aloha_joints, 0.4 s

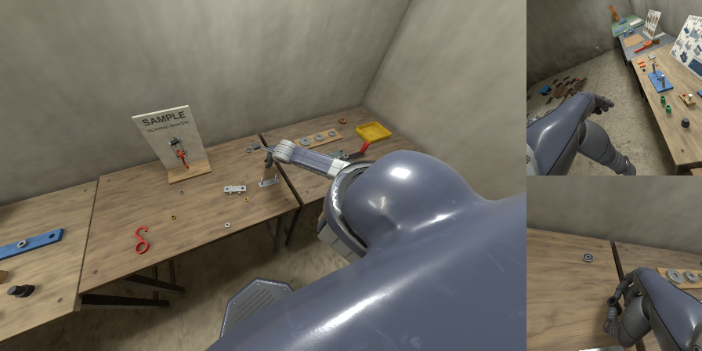R joints 79 57 -101 90 25 -52 79, 523 -384 884, 20 21 -96, 73 -68 0, 6, tips 18 32 107, 18 60 108, 7 45 63, -10 43 56, -22 42 51. L joints 99 103 -65 119 68 -107 107, 341 478 1214, 25 8 -97, -3 -100 -9, 96, tips 15 12 123, 21 -106 124, 4 -106 125, -13 -107 122, -28 -104 102. Torso joints 654. Base. Head -36 53. Camera 93 -44 1508, 49 -36 -80, -59 -81 0
[1.722, 1.795, -1.130, 2.085, 1.194, -1.861, 1.862, 1.00, 0.015, 0.012, 0.123, 0.021, -0.106, 0.124, 0.004, -0.106, 0.125, -0.013, -0.107, 0.122, -0.028, -0.104, 0.102, 1.385, 1.000, -1.767, 1.578, 0.442, -0.909, 1.377, 0.06, 0.018, 0.032, 0.107, 0.018, 0.060, 0.108, 0.007, 0.045, 0.063, -0.010, 0.043, 0.056, -0.022, 0.042, 0.051, 0.654, 0.000, 0.000, 0.000, -0.635, 0.920]

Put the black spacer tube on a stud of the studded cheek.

[1.721, 1.795, -1.131, 2.085, 1.193, -1.860, 1.862, 1.00, 0.015, 0.012, 0.123, 0.021, -0.106, 0.124, 0.004, -0.106, 0.125, -0.013, -0.107, 0.122, -0.028, -0.104, 0.102, 1.645, 0.788, -1.845, 1.745, 0.194, -0.884, 1.578, 0.00, 0.018, 0.035, 0.105, 0.019, 0.055, 0.105, 0.007, 0.044, 0.063, -0.010, 0.043, 0.056, -0.021, 0.041, 0.051, 0.654, 0.000, 0.000, 0.000, -0.634, 0.920]
